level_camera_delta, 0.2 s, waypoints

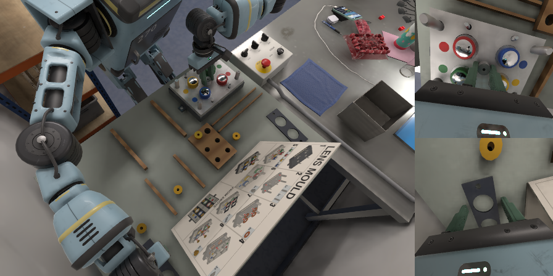R -107 700 -82, 1 100 -1, 73 0 68, 74. L 42 647 512, 15 98 -15, -71 0 -70, 26. Base. Camera 712, 6 92 39, 100 -6 0

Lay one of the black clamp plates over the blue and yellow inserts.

R500500500500500500473 L500500500500500500489 B500500500
